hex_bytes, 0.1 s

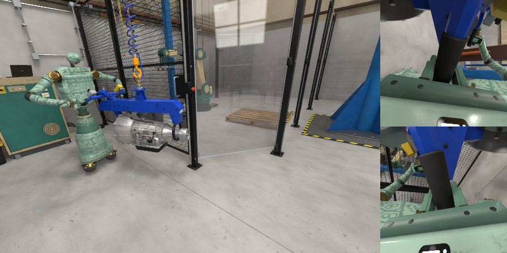R -1140 313 1681, 50 28 82, 31 82 -47, 34. L -999 320 2079, -14 40 -91, -54 -80 -27, 33. Base. Camera 538, -2 34 94, 100 5 0

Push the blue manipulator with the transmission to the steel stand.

800800800800800800FEE800800800800800800FF38018017FB
